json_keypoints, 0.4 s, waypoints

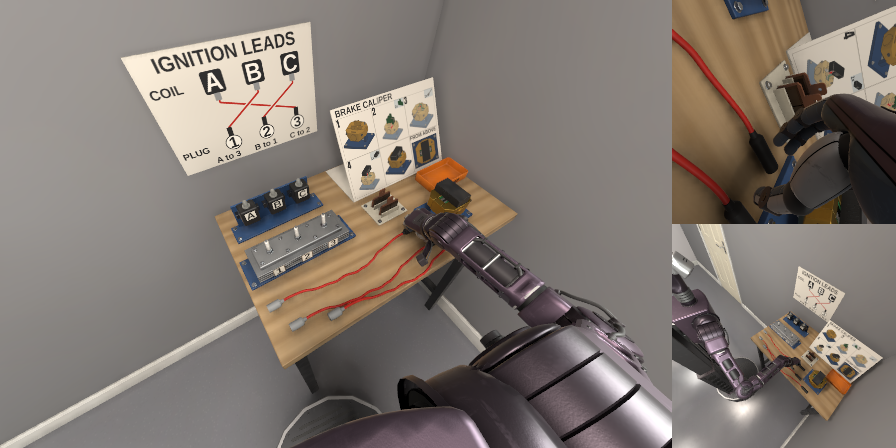R 442 -423 70, 11 -44 -89, 97 23 0, 39, tips 13 13 105, 20 64 105, 5 65 105, -9 34 55, -18 33 50. Base. Head -23 51. Camera 119 -33 675, 57 -25 -78, -40 -92 0
{"arm": {"points": [429.2, -370.8, 177.0, 413.1, -430.0, 69.7, 470.7, -416.6, 70.0], "thumb": [12.8, 12.6, 104.6], "index": [19.8, 64.0, 105.5], "middle": [5.2, 64.7, 105.4], "ring": [-8.5, 34.0, 55.4], "little": [-17.9, 32.5, 50.5]}, "base": [0.0, 0.0, 0.000], "head": [-0.407, 0.897]}

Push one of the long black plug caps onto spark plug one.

{"arm": {"points": [414.5, -413.4, 149.0, 396.2, -469.7, 41.2, 449.2, -461.4, 41.2], "thumb": [12.8, 14.3, 104.2], "index": [19.8, 64.0, 105.0], "middle": [5.2, 64.3, 104.9], "ring": [-8.5, 33.8, 55.9], "little": [-18.0, 32.5, 49.5]}, "base": [0.1, 0.1, 0.000], "head": [-0.405, 0.895]}
